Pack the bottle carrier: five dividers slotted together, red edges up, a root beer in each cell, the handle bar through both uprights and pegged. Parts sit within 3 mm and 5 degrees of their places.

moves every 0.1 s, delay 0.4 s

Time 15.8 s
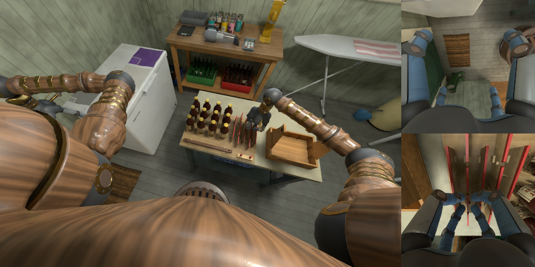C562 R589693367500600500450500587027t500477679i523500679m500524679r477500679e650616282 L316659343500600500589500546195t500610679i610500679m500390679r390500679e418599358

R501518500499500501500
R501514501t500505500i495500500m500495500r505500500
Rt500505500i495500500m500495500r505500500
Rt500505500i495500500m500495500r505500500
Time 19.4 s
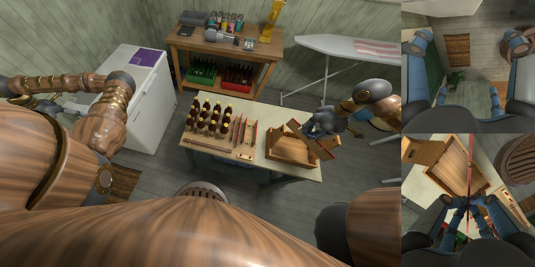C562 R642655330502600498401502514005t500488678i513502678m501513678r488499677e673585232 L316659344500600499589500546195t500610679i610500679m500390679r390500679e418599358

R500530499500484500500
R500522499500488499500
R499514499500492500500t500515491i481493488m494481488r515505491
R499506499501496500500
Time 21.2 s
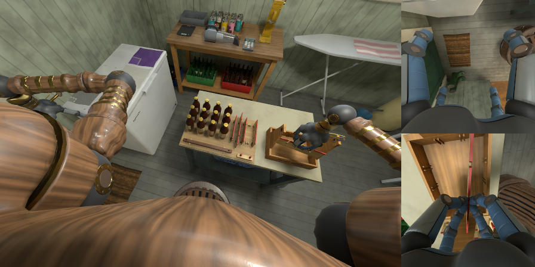C562 R644680329504600497411502454003t500489677i512502678m501512678r489499677e672590233 L316659344500600499589500546195t500610679i610500679m500390679r390500679e418599358

R500504499
Rt500528479i464491471m493463471r532507476
hold
hold
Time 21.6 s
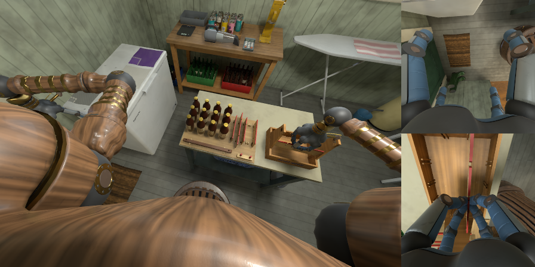C562 R644684329504600498415502447003t500489677i512502678m501512678r489499677e672591233 L316659344500600499589500546195t500610679i610500679m500390679r390500679e418599358

R500500499
hold
R499500499
hold
hold
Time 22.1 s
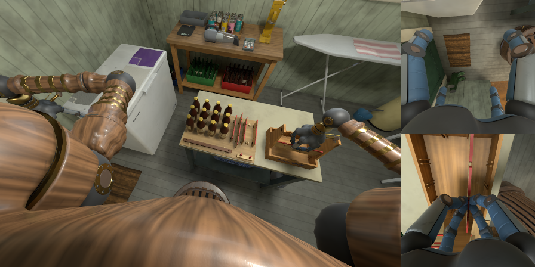C562 R644685329504600498415502447003t500489677i512502678m501512678r489499677e672591233 L316659344500600499589500546195t500610679i610500679m500390679r390500679e418599358

hold
R499500499
R499501499500499500500
R499503499
R499505499t501528478i464490471m492463470r531508476
R499504499
R499502499
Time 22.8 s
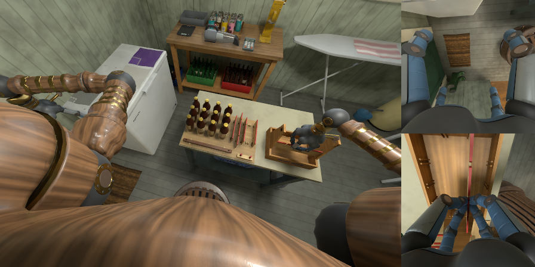C562 R644686329504600498415502447003t500489677i512502678m501512678r489499677e672592233 L316659344500600499589500546195t500610679i610500679m500390679r390500679e418599358

hold
Rt501528478r530509477
hold
hold
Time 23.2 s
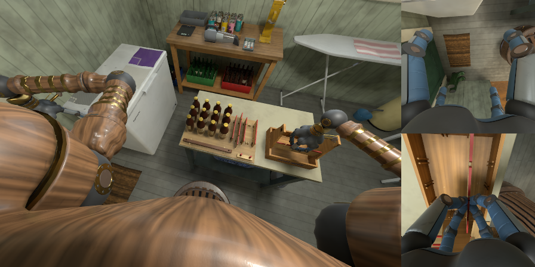C562 R644687329504600498416502446003t500489677i512502678m501512678r489499677e671593233 L316659344500600499589500546195t500610679i610500679m500390679r390500679e418599358

R500507499
R500514499
R500518499
R500518500t501528478i464489471m491463470r530509478
R500516499
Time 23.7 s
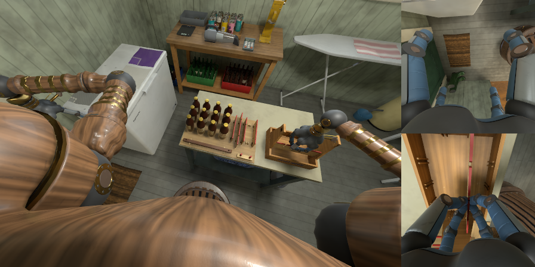C562 R644688329504600498416502446003t500490677i512502678m501512678r489499677e671593233 L316659344500600499589500546195t500610679i610500679m500390679r390500679e418599358

R500513499e499504505
R500507499
hold
hold
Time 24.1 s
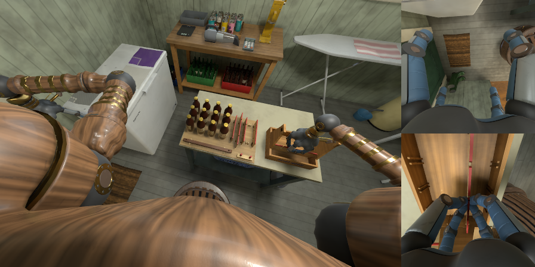C562 R644697329504600497416502446003t500490677i512502678m501512678r489499677e670598234 L316659344500600499589500546195t500610679i610500679m500390679r390500679e418599358

hold
Rt500515490i480496487m496480487r516504490
Rt500499500i499500500m500499500r501500500
Ri501500500m500501500r499500500
Rt500499500i501500500m500501500r499500500
R500501499t500499499i501499499m499501499r498501499
Rt500498499i502499499m499502499r498501499
Rt500492500i508498499m499508499r491501500
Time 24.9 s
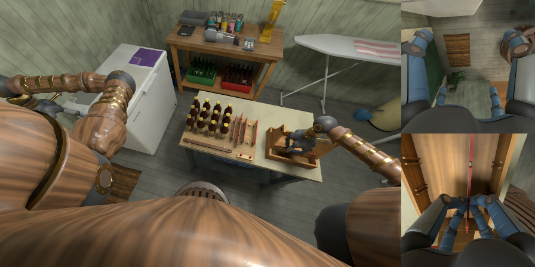C562 R644698329504600498416502446006t500487678i514502678m502513679r488499678e670598235 L316659344500600499589500546195t500610679i610500679m500390679r390500679e418599358

Rt500490501i510498500m498510500r489502501
Ri507498501m499507501r491501502
Rt500497501r496500501
hold
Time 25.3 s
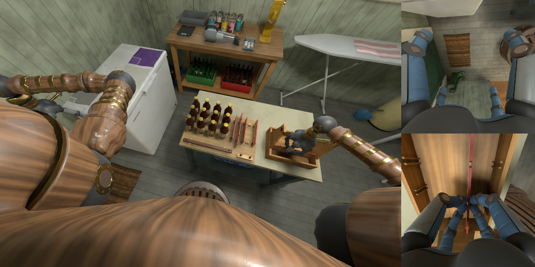C562 R644699329504600498416502446011t500485677i516502678m502516678r485499677e670598235 L316659344500600499589500546195t500610679i610500679m500390679r390500679e418599358

R500499499
hold
R500498499
R499492499
R499481500
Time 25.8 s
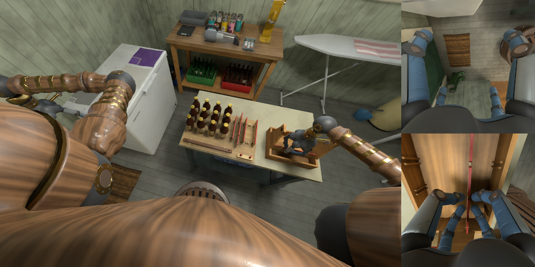C562 R644699329504600498416502446028t500476679i524500678m500524679r476500678e670598234 L316659344500600499589500546195t500610679i610500679m500390679r390500679e418599358

R498467501500503500500
R496454501500507500500
R494449502500511500500
R493449503500516500500
R492450503501518501500
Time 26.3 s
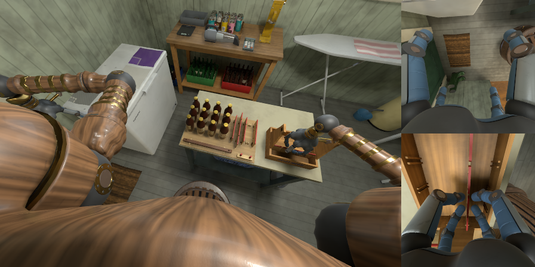C562 R644693329504600498415502447028t500476679i524500678m500524679r476500678e671594234 L316659344500600499589500546195t500610679i610500679m500390679r390500679e418599358

R492450503501519501500e504482506
R491453504500519501500
R487458507500519500500
R480467510500519500500
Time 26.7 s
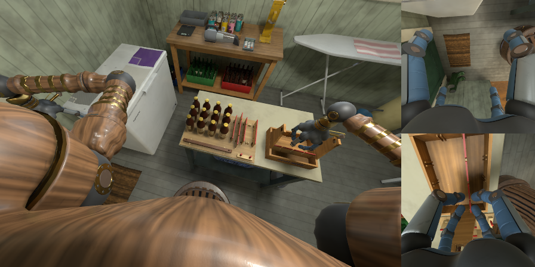C562 R641673330504600498408503461028t500476679i524500678m500524679r476500678e673588234 L316659344500600499589500546195t500610679i610500679m500390679r390500679e418599358

R474476514500518501500
R468486517500518501500
R462495520501519500500e495505540
R458501522501519500500e492507545
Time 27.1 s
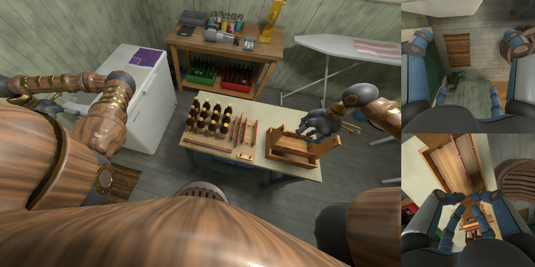C562 R636651333503600499400503493028t500476679i524500678m500524679r476500678e674580239 L316659344500600499589500546195t500610679i610500679m500390679r390500679e418599358

R457505523501518501500e489511545
R459510522501518501500e487515542
R462516520501519501500
R465523518501519501500
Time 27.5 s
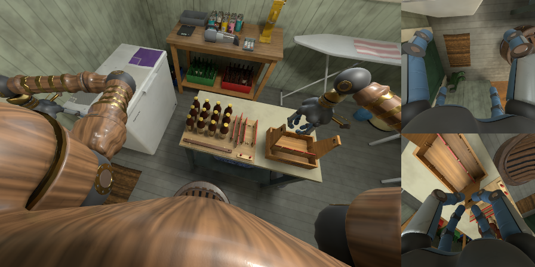C562 R621647341503600499402503522028t500476679i524500678m500524679r476500678e672582255 L316659344500600499589500546195t500610679i610500679m500390679r390500679e418599358

R468529516501518500500
R470533515501518500500
R471535516501518501500
R471537515501518501500e479527522
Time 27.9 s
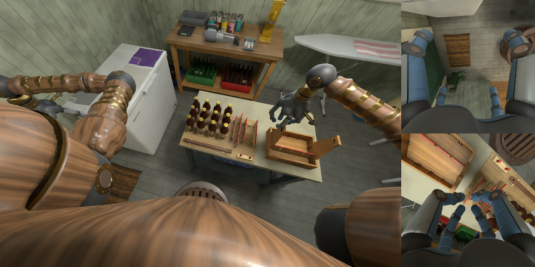C562 R605651350502600499411502546028t500476679i524500678m500524679r476500678e668588268 L316659343500600499589500546195t500610679i610500679m500390679r390500679e418599358

R471538515502518500500e478526520
R475541513502516500500e478528515
R481545509501512501500e479528509
R489541505501508501500
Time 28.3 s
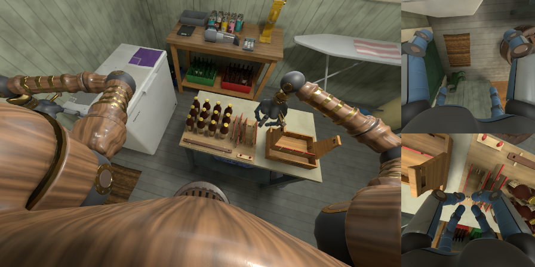C562 R589668358501600498430502572028t500476679i524500678m500524679r476500678e656603282 L316659343500600499589500546195t500610679i610500679m500390679r390500679e418599358

R496530502
R500518499
R501506499
R501500499501500500500
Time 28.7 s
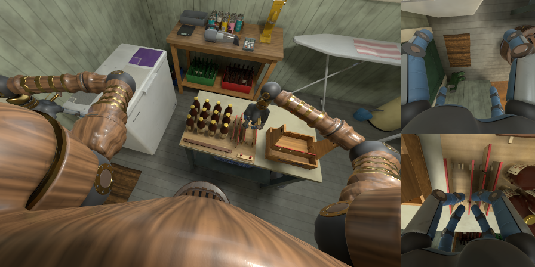C562 R579687363500600498448502585028t500476679i524500678m500524679r476500678e648614286 L316659343500600499589500546195t500610679i610500679m500390679r390500679e419599357

hold
hold
hold
hold
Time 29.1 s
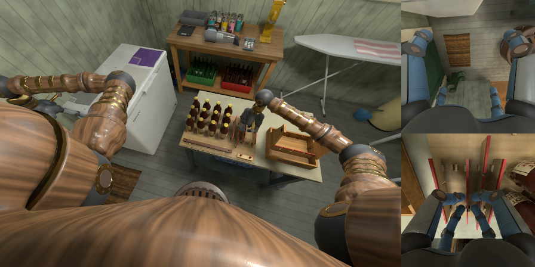C562 R578694364500600499449500586028t500476679i524500678m500524679r476500678e647617286 L316659343500600499589500546195t500610679i610500679m500390679r390500679e418599358

R501499499
hold
R501499499
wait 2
R502510499t500505500i496500500m500496500r504500500
R502518499
R502513499t500505500i496500500m500495500
Rt500505500i496500500m500495500r504500500
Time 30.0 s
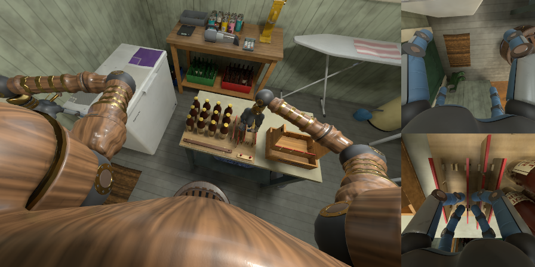C562 R578693364500600500449500586028t500476679i524500678m500524679r476500678e647617286 L316659343500600499589500546195t500610679i610500679m500390679r390500679e418599358

Rt500505500i496500500m500495500r504500500
Rt500505500i495500500m500495500r504500500
Rt500505500i495500500m500495500r504500500
Rt500500499i498500500m500499500r504500500
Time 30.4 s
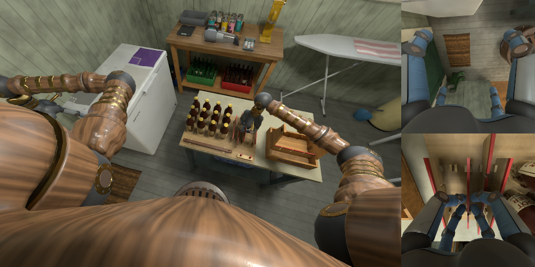C562 R579699364500600500449500586019t500482679i521500679m500520679r480500678e646619285 L316659343500600499589500546195t500610679i610500679m500390679r390500679e418599357

Rt500499499i500500499r504500500
R501498499r505500500
R500488499t500504498i494500497m499493497r504501498
R500474499t500510495i486499493m499485492r511501492e505488506
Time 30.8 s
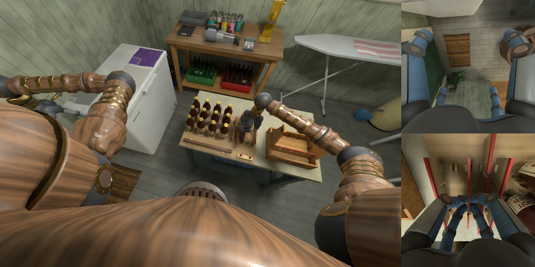C562 R579699364500600500449500586010t500486680i517500679m501516680r484500679e646619285 L316659343500600499589500546195t500610679i610500679m500390679r390500679e418599358

R501460499t500514493i479499489m499479488r518501488e508481508
R504450498t500514493i481498489m498480488r519501488e508479508
R510448495t500513493r518501489e511478503
R517450491e515477496
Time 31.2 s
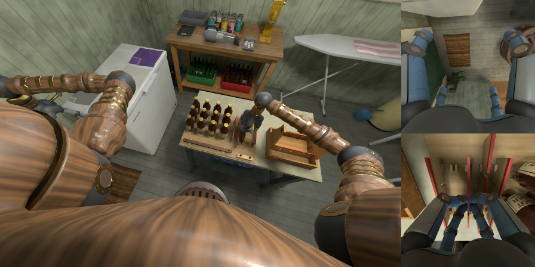C562 R578695364500600500449500586009t500486678i516501678m501515679r487499679e647616285 L316659343500600499589500546195t500610679i610500679m500390679r390500679e418599357

R526454488i482497489r517502489e517477490
R532457486t500513492e519478484
R534459485e518479481
R534459485e517478481
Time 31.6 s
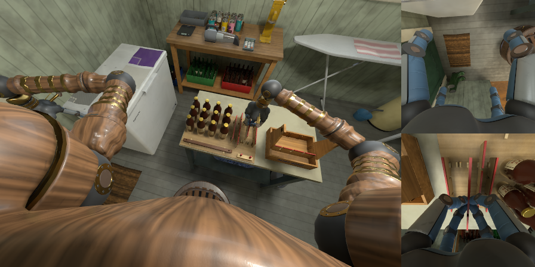C562 R581674363500600501449500586005t500488678i513502678m502513678r488499677e653606285 L316659343500600499589500546195t500610679i610500679m500390679r390500679e419599357

R535459484e516477481
R535460484i482496489m497481488e516475480
R538464484e520457476
R542471482e522442470
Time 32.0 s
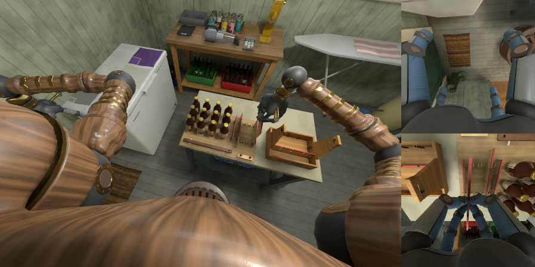C562 R595655358500600501449499586005t500488678i513502678m502513678r488499677e662597276 L316659343500600499589500546195t500610679i610500679m500390679r390500679e418599358

R546484479i482495489m496481488r516503490e517460463
R548499478e509489463
R546516480e505506464
R542527482499500500500e502513469
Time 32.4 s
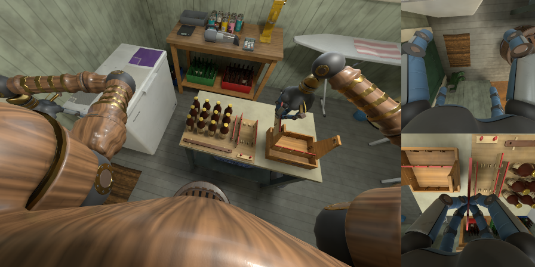C562 R611638351500600500449500586005t500488678i513502678m502513678r488499677e671579263 L316659343500600499589500546195t500610679i610500679m500390679r390500679e418599358

R539534484e500516473
R535537484e499516475
R531540485i481494489e497519479
R527543487e496519484
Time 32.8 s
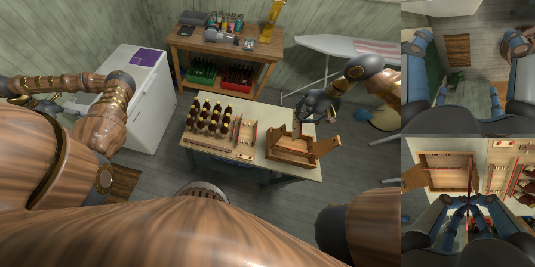C562 R629639344500600500449500586005t500488678i513502678m501513678r488499677e674577250 L316659343500600499589500546195t500610679i610500679m500390679r390500679e418599358

R519546491
R512547494
R505537497
R501524499500501499500i481493488m495481488r515504490
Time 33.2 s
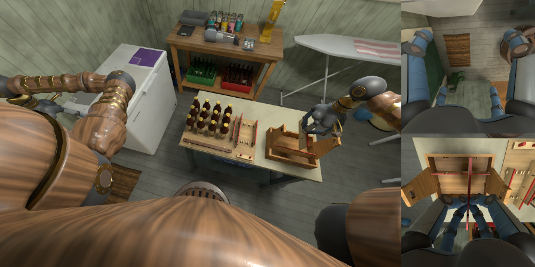C562 R646658337499600499449501586005t500488678i513502678m501513678r488499677e673587236 L316659343500600499589500546195t500610679i610500679m500390679r390500679e418599358

R499511499
hold
hold
Rt499514491i481492488r515505491
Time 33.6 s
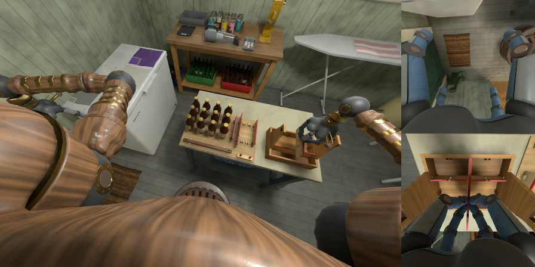C562 R651677335499600499449501586005t500488678i513502678m501513678r488499677e670595234 L316659344500600499589500546195t500610679i610500679m500390679r390500679e418599358

hold
hold
R499499500
hold
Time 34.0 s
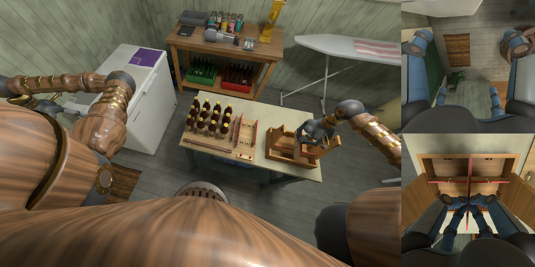C562 R651679335500600499450501586005t500488678i513502678m501513678r488499677e670596234 L316659344500600499589500546195t500610679i610500679m500390679r390500679e418599358

hold
hold
R499506499500497501500t499521486i472492480m495472480r525505483
R500513499500495502500t499527480i464492471m495464472r533505475
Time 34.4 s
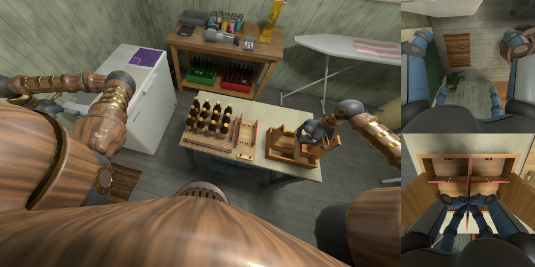C562 R651679335500600499450501586005t500488678i513502678m501513678r488499677e670596234 L316659344500600499589500546195t500610679i610500679m500390679r390500679e418599358

R500514499t499527480m495463471r533505474e499504504
R500511499t499527480i464492471
R499507499t499527480
R499504499
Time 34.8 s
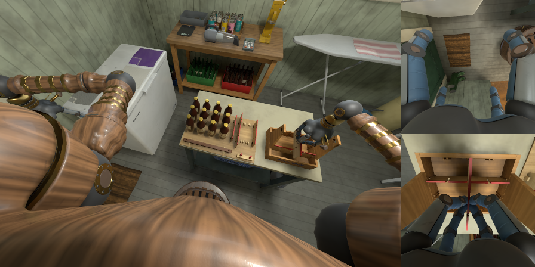C562 R651682335499600498446501584004t500489677i512502677m501512678r489499677e670597234 L316659344500600499589500546195t500610679i610500679m500390679r390500679e418599358

hold
hold
hold
hold
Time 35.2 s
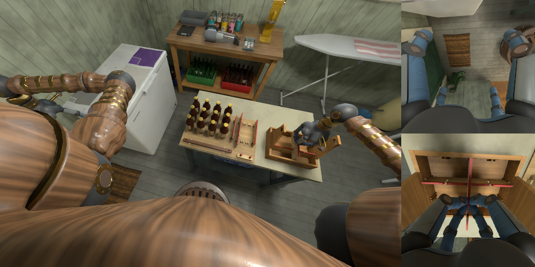C562 R650685335498600498446500584003t500489677i512502677m501512678r489499677e670598234 L316659343500600499589500546195t500610679i610500679m500390679r390500679e418599358

R501498498500499500500
Rt499527480i464491471m494464472r533506475
R500500499
R499504499
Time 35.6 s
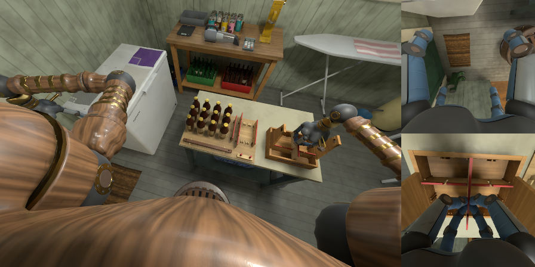C562 R651685335498600498446500584003t500489677i512502677m501512678r489499677e670598234 L316659344500600499589500546195t500610679i610500679m500390679r390500679e418599358

R499508499
R500506499t499527480i464490471
R500502500t499527479r530507477
R500501500t499527479
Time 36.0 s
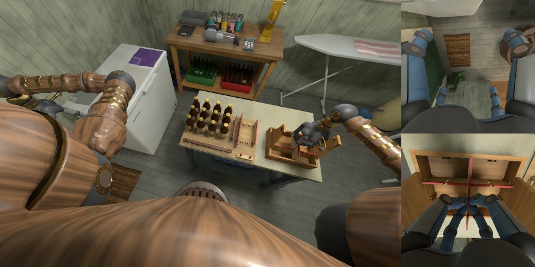C562 R651686335498600498445501584003t500489677i512502677m501512678r489499677e669598234 L316659344500600499589500546195t500610679i610500679m500390679r390500679e418599358

Rt499527479
Rt499527480i464490471m493465472
Rt499527480r530507478
Rt499527480
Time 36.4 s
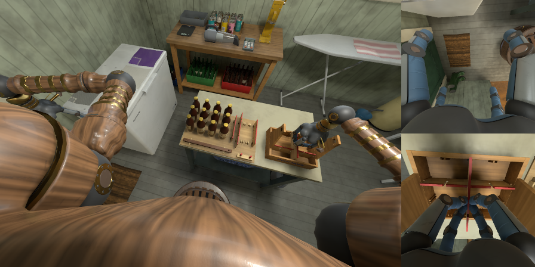C562 R651688335498600498445500584003t500489677i512502677m502512677r489499677e669599235 L316659344500600499589500546195t500610679i610500679m500390679r390500679e418599358

R500497500t499527480i464489471r530508478
R500493500t499527479
R501493501496500501500t499527480
R501495501494501502500t499527479r531508476
R500497501496501501500t499527479
R500499500498500500500t499527480r531508477
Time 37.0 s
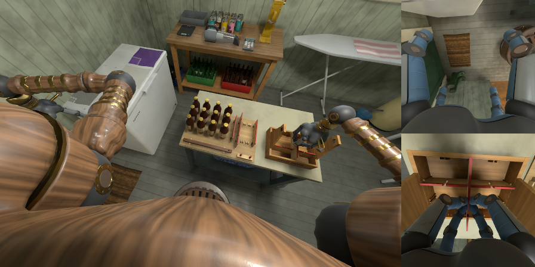C562 R651686335498600498445500584003t500489677i512502677m501512677r489499677e669599234 L316659344500600499589500546195t500610679i610500679m500390679r390500679e418599358

Rt499527479
Rt499527479r530508477
Rt499527479i465488471
Rt499527479
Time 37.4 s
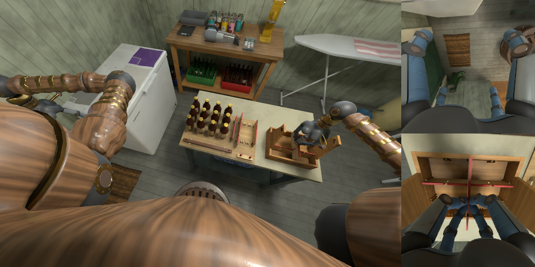C562 R651685335497600492446505584003t500489677i512502677m501512677r489499677e670597239 L316659343500600499589500546195t500610679i610500679m500390679r390500679e418599358

Rt499527479
R500499498502500500500t499527479m492465472r530509477
R499498497504500499500t499527479
Rt499527480m492465473r530509478
R500499499501500500500t499527479i465487471
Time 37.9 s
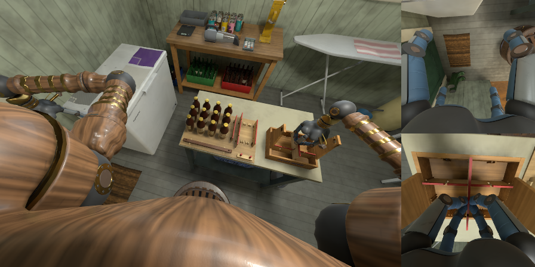C562 R651685335497600492446505584003t500489677i512502677m501512677r489499677e670597239 L316659343500600499589500546195t500610679i610500679m500390679r390500679e418599358

Rt499527479
Rt499527479
R500499499t498528479
R500499499t498528479
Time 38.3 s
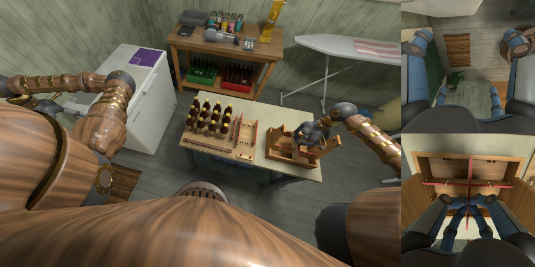C562 R651685335497600496446502584003t500489677i512502677m501512678r489499677e670598236 L316659344500600499589500546195t500610679i610500679m500390679r390500679e418599358

R500500499t498528479
R500503500t498528479
R500506500t498528479r530510478
R500505499t498528479i465486471
Rt498528479
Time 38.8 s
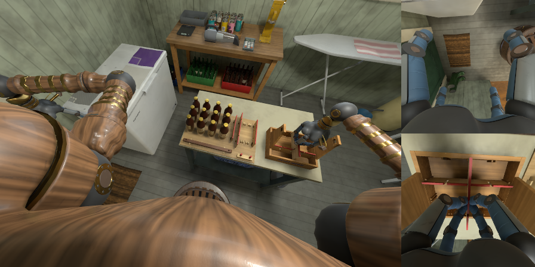C562 R651685335497600496446502584003t500489677i512502677m501512678r489499677e670598236 L316659343500600499589500546195t500610679i610500679m500390679r390500679e418599358

Rt498528479r529510478
R500499499t498528479
Rt498528479m491465472
Rt498528479
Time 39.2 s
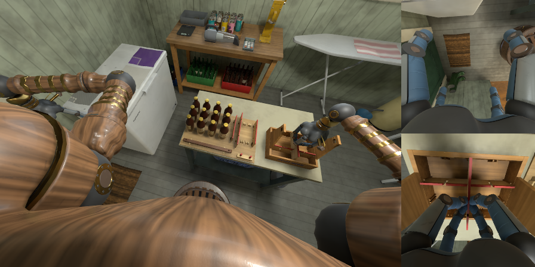C562 R651687335497600495445502584003t500489677i512502677m501512678r489499677e669599237 L316659343500600499589500546195t500610679i610500679m500390679r390500679e418599358

R500500499t498528479
R500506499t498528479m491465473r529510479
R500513499t498528479
R499518499t498528479i465485471e497506504
R499519499t498528479
R500516499t498528479
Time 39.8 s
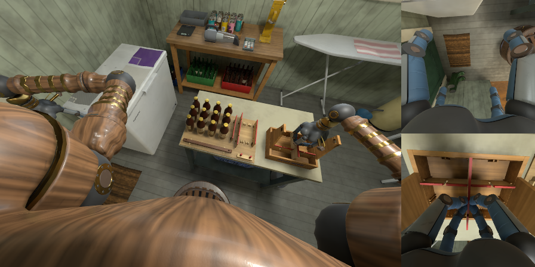C562 R651688335497600496446502584003t500489677i512502677m501512678r489499677e669600237 L316659343500600499589500546195t500610679i610500679m500390679r390500679e418599358

R500512498t498528479r529511478
R500506498t498528479
R500502499t498528479r528511479
Rt498528479r528511480
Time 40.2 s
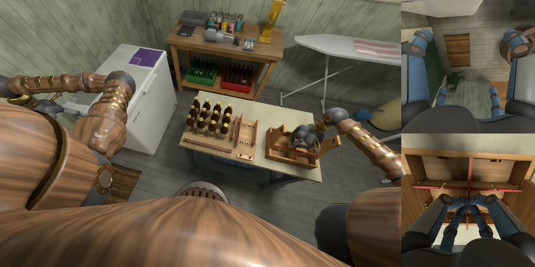C562 R651697335497600495446502584003t500489677i512501677m501512678r489499677e667603238 L316659343500600499589500546195t500610679i610500679m500390679r390500679e418599358

Rt498528479m490466473
Rt499522485i471491478m496473481r522504486
Rt500508496i490496495m497490495r508503496
Rt500499500i501500500m500501500r499500500
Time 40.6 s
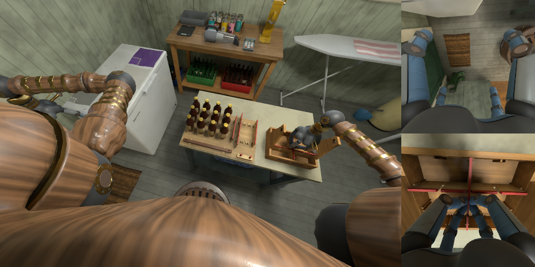C562 R651699335497600496446502584003t500489677i512502677m501512678r489499677e667604238 L316659344500600499589500546195t500610679i610500679m500390679r390500679e418599358

Ri501500500
R499501499t500499499i501499499m499501499r498501499
Rt500498499i501499499m499501499r498501499
Rt500494500i505499500m499505500r494501500
Rt500490500i509498500m499509500r490501501
R500499499t500491501i509498501m499509501r490501502
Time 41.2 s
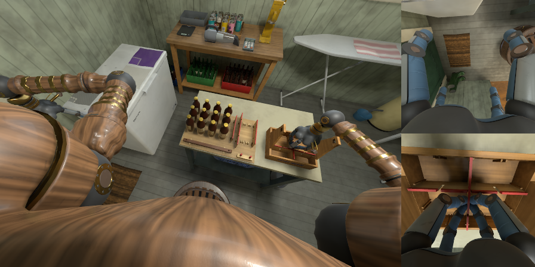C562 R651699335497600496446502584008t500487678i515502678m502515678r487498677e667604238 L316659344500600499589500546195t500610679i610500679m500390679r390500679e418599358

Rt500496501i505499501m499505501r494501501
Rt500499501i503499502r498501501
hold
Ri503498502
